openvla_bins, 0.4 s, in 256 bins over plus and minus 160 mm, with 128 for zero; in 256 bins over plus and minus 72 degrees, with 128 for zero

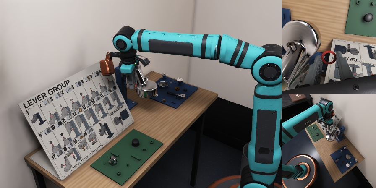R -36 -46 1313, 12 78 61, -29 62 -73, 30. Base. Camera 906, -1 -84 -55

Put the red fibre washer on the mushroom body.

134 53 131 125 139 147 0 128 128 128
